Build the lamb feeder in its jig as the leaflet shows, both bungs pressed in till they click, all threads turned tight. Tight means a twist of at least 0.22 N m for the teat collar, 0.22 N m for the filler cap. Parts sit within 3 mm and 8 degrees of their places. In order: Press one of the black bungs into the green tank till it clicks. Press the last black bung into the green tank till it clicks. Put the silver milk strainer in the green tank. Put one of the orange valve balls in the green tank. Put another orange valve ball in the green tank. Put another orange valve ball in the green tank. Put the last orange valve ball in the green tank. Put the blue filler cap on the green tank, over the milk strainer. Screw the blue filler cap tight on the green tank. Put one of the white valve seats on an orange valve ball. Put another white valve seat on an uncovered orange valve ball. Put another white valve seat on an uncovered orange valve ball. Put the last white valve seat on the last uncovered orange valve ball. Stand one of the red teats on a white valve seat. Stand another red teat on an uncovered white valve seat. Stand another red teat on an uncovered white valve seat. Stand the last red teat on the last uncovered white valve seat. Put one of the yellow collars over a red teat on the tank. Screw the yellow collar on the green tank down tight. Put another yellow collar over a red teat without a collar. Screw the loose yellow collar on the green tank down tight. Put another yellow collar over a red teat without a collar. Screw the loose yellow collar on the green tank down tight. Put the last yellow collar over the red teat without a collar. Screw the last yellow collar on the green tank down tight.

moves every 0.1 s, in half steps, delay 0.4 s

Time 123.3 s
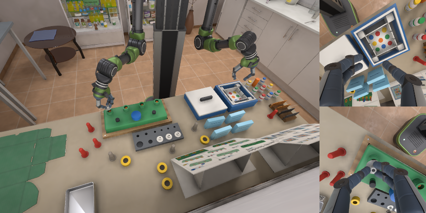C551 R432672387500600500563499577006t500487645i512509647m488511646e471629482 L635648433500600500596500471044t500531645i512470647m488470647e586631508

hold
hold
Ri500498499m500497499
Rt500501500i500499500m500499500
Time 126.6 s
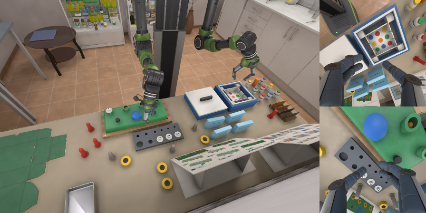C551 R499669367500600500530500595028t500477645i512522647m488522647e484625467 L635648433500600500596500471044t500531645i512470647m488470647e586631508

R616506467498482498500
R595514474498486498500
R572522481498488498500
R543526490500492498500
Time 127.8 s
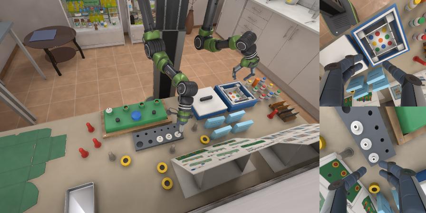C551 R536675356500600500511500599028t500477645i512522647m488522647e500615451 L635648433500600500596500471044t500531645i512470647m488470647e586631508

R498564502
R498560502
R498554502
R498542502
R498530502t500504500i500495500m500496500
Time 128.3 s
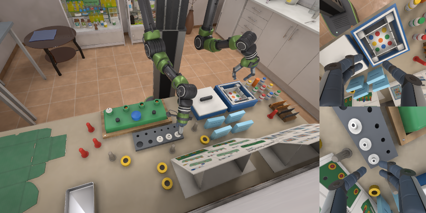C551 R536682356500600500511500599028t500477645i512522647m488522647e500614450 L635648433500600500596500471044t500531645i512470647m488470647e586631508

R498518502t500505500m500495500
Ri500495500m500495500
Rt500505500i500494500m500495500
Rt500505500i500495500m500495500
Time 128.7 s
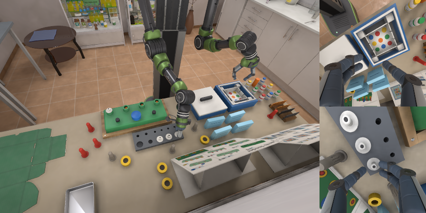C551 R536690356500600500511500599028t500477645i512522647m488522647e501613449 L635648433500600500596500471044t500531645i512470647m488470647e586631508

Rt500505500i500494500m500495500
Rt500505500i500494500m500495500
Rt500505500i500494500m500495500
Rt500499500i500500499m500494500
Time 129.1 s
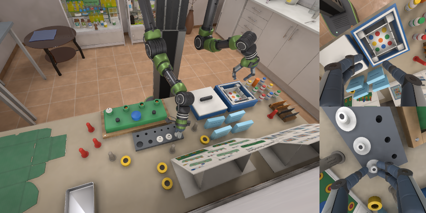C551 R536692356500600500511500599016t500483645i512515647m488516647e501613449 L635648433500600500596500471044t500531645i512470647m488470647e586631508

Rt500502499i500497498m500499499
Rt500505498i500494498m500497498
Rt500507497i500493498m500497498
Ri500494498
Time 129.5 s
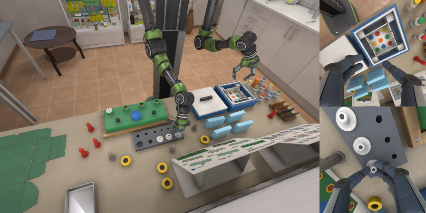C551 R536692356500600500511500599008t500487646i512512648m488511647e501613449 L635648433500600500596500471044t500531645i512470647m488470647e586631508

R498488502t500506498
R498470502
R492452512
R481438532
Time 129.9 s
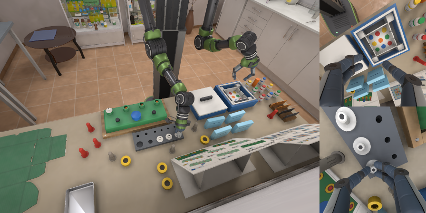C551 R536692357500600500511500599006t500487645i512511647m488510647e501613449 L635648433500600500596500471044t500531645i512470647m488470647e586631508

R466432557
R450430580t500506498i500494498m500496499
R440430596t500507497m500495498
R434432606t500508497i500493497m500494498
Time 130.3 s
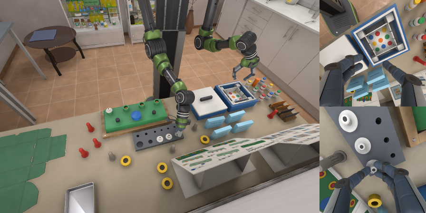C551 R536687357500600500511500599006t500487645i512511647m488510647e499615452 L635648433500600500596500471044t500531645i512470647m488470647e586631508

R433434610
R431436610i500492497
R431436610
R431436610
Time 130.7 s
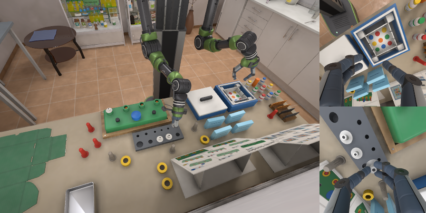C551 R528676369500600499511501599006t500488645i512511647m488510647e491624467 L635648433500600500596500471044t500531645i512470647m488470647e586631508

R434438608
R438444603
R444458592
R453478576
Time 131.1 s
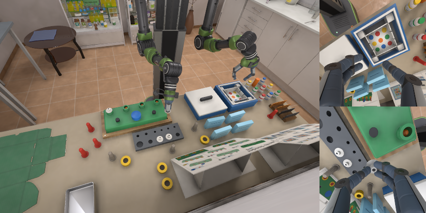C551 R517665387501600499511501599005t500488645i512511647m488510647e483629484 L635648433500600500596500471044t500531645i512470647m488470647e586631508

R465498555
R481514532
R492520514t500505498i500495498m500496498
R497518505
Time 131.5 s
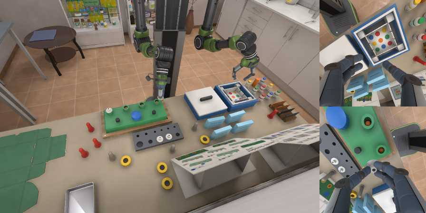C551 R508657403501600499511501599005t500488645i512511647m488510647e476631497 L635648433500600500596500471044t500531645i512470647m488470647e586631508

R498512502
hold
hold
hold
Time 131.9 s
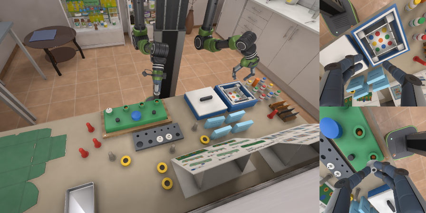C551 R504659408500600500511500599006t500488645i512511647m488510647e475631502 L635648433500600500596500471044t500531645i512470647m488470647e586631508

R500522500
R500546500
R500562500
R500564502
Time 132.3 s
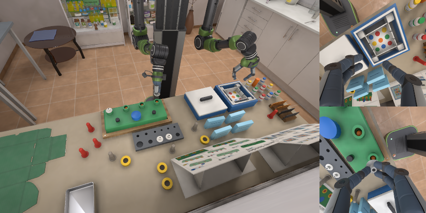C551 R504660408500600500511500599006t500488645i512511647m488510646e474631502 L635648433500600500596500471044t500531645i512470647m488470647e586631508

R500558502
R498548502498500500500
R498536502
R498526502
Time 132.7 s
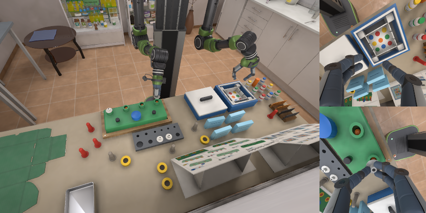C551 R504668408500600500511500599006t500488645i512511647m488510646e474630503 L635648433500600500596500471044t500531645i512470647m488470647e586631508

R500516502
hold
hold
hold
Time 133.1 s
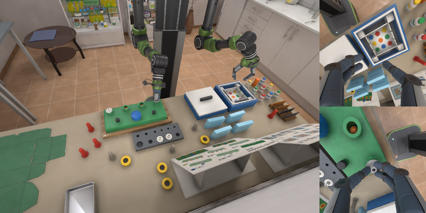C551 R504675408500600500511500599006t500488645i512511647m488510646e473630505 L635648433500600500596500471044t500531645i512470647m488470647e586631508

Rt500504499i500496499m500497499
Rt500501500i500499500m500499500
Rt500499500i500501500m500501500
Rt500498500i500502500m500502500
R498500502t500497500i500503500m500504500
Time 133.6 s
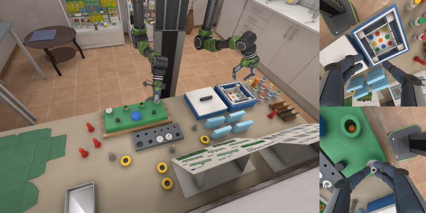C551 R504676408500600500511500599006t500488645i512511647m488510646e473630505 L635648433500600500596500471044t500531645i512470647m488470647e586631508

Rt500496500i500505500m500505500
Rt500492500i500511500m500510500
Ri500508500
hold
Ri500502499
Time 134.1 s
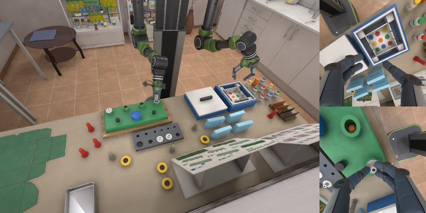C551 R504676408500600500511500599012t500485646i512513647m488513647e473630505 L635648433500600500596500471044t500531645i512470647m488470647e586631508

hold
hold
hold
R499476496
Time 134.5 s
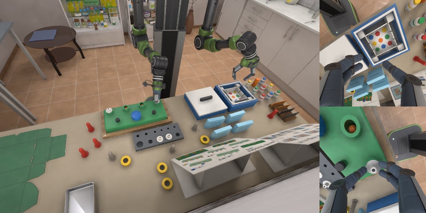C551 R504676408500600500511500599028t500477646i512522647m488522647e473630505 L635648433500600500596500471044t500531645i512470647m488470647e586631508

R501454486500502500500
R504444453500504500500
R507450417500506500500
R510464386500506500500
R511474370500508500500
R510484364500508500500
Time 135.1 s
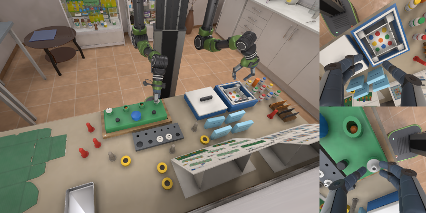C551 R504672407500600500512500599028t500477646i512522646m488522647e474631502 L635648433500600500596500471044t500531645i512470647m488470647e586631508

R509492362500508500500
R509500362
R510506364498506500500
R509512372
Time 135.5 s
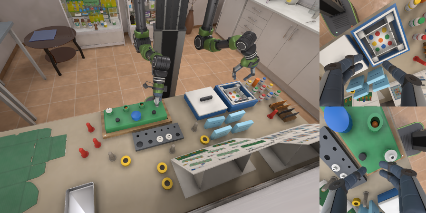C551 R506667388500600500515500599028t500477646i512522646m488522647e481629483 L635648433500600500596500471044t500531645i512470647m488470647e586631508

R509518384498506500500
R507526407
R505532430
R503532461
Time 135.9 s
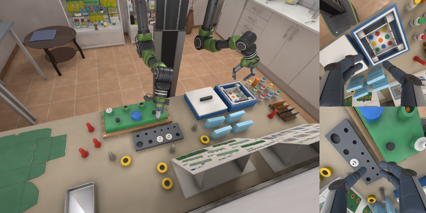C551 R508667365500600501519499598028t500477646i512522646m488522647e487623462 L635648433500600500596500471044t500531645i512470647m488470647e586631508

R501528484
R499518496
hold
R498502502
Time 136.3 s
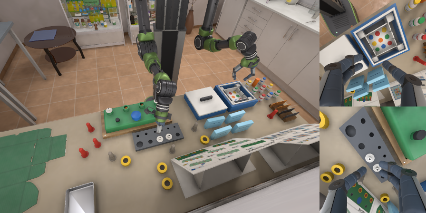C551 R509672350499600501521499598028t500477646i512522646m488522647e490616450 L635648433500600500596500471044t500531645i512470647m488470647e586631508

hold
hold
R498520502
R498542502
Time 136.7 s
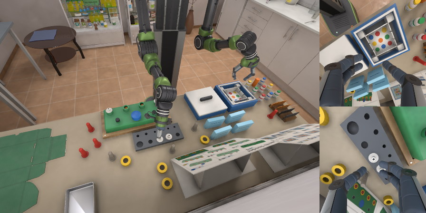C551 R510675348500600500521500598028t500477646i512522646m488522647e490616449 L635648433500600500596500471044t500531645i512470647m488470647e586631508

R498560502
R498566502
R498560502
R498552502
R498540502
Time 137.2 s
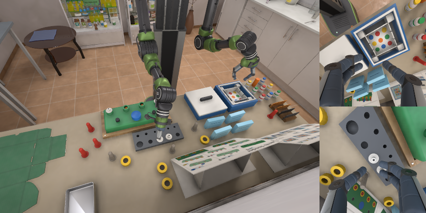C551 R510679348500600500521500598028t500477646i512522646m488522647e490615449 L635648433500600500596500471044t500531645i512470647m488470647e586631508

R498530502t500505500i500497500m500496500
R499518504i500496500m500495500
R500508502t500505500i500496500m500495500
Rt500505500i500496500m500495500
